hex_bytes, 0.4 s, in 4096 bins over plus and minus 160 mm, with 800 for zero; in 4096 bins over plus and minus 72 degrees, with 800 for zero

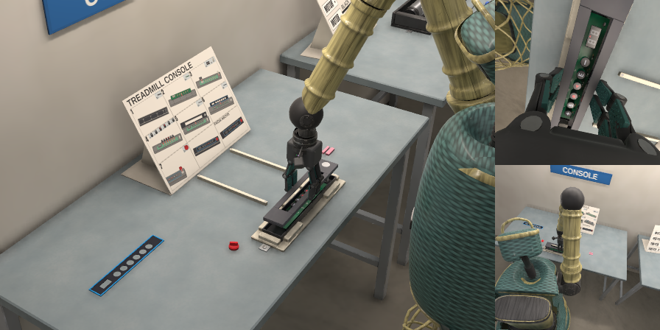R 149 1091 1466, 1 100 0, -84 1 54, 59. Base. Camera 1171, 0 57 82, 100 0 0

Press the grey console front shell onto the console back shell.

8077FD89B80080080890A800800800
